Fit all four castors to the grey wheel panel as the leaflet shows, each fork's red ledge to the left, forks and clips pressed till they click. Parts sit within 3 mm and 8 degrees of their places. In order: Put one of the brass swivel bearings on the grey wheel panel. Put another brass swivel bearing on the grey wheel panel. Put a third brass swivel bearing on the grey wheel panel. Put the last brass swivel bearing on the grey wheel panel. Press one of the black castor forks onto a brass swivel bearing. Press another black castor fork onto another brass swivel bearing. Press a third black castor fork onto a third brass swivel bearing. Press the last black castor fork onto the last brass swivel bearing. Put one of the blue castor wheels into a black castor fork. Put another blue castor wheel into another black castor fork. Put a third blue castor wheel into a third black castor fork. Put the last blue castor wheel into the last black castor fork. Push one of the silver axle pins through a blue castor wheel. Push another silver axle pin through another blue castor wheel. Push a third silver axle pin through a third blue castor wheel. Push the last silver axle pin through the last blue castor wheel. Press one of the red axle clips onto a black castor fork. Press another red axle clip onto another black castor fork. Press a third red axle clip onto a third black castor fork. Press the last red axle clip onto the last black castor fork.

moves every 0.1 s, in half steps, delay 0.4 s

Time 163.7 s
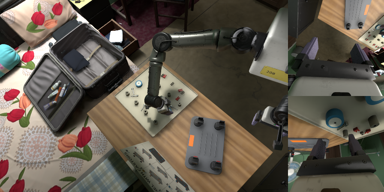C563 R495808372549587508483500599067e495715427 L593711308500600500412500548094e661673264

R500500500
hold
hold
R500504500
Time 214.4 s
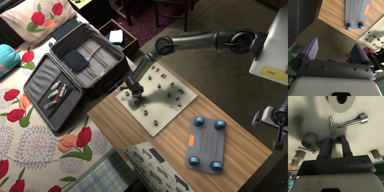C563 R445823406509600500494500600030e498725431 L593711308500600500412500548094e661673264

hold
hold
hold
hold
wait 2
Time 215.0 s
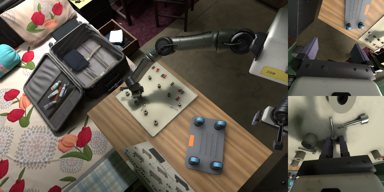C563 R445823406509600500494500600017e498725431 L593711308500600500412500548094e661673264

hold
R500486500
R502470499500502500500
R508444494500510500500
R520424481500520500500
R543420460501530502500
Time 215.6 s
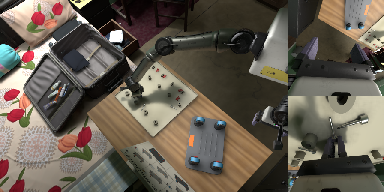C563 R445822406509600500494500600013e498724431 L593711308500600500412500548094e661673264

R568428440501540502500
R586450427500546500500
R592468420500552500500
R596482415501556502500
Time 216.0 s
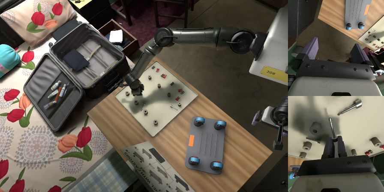C563 R450807402508600500508500600013e499712440 L593711309500600500412500548094e661673264

R598492414501558502500
R599498416501560502500
R597500417501564502500
R596500415501564502500
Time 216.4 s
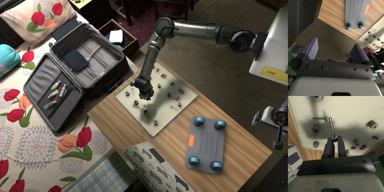C563 R466800388506600498540500592013e500706445 L593711308500600500412500548094e661673264

R596500415503564501500e486536451
R597500417503564501500e486540437
R595500418503562501500
R596504420503558501500
